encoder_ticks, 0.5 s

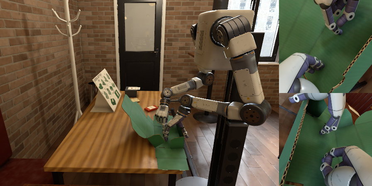R joints -20 14 -18 100 47 -54 -68, 287 -72 812, 3 10 -99, 32 94 10, 0, tips 32 78 94, 28 93 126, 5 40 64, -10 38 59, -22 37 54. L joints -23 13 -44 110 -30 -73 32, 228 82 831, -20 29 -94, -95 19 26, 96, tips 15 13 123, 18 -104 124, 4 -106 125, -13 -107 122, -28 -104 102. Torso joints 905. Base. Camera 417 995 1413, 2 -94 -33, -100 -2 0
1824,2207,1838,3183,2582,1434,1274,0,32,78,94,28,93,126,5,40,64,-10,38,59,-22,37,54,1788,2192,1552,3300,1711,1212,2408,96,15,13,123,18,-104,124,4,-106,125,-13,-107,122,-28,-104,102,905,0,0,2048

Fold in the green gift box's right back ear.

1786,2336,1937,3231,2806,1383,1156,0,32,78,94,28,108,122,5,40,64,-10,38,59,-22,37,55,1802,2183,1559,3270,1726,1202,2398,87,18,3,125,25,-101,126,4,-106,125,-13,-107,122,-28,-104,102,903,0,0,2048
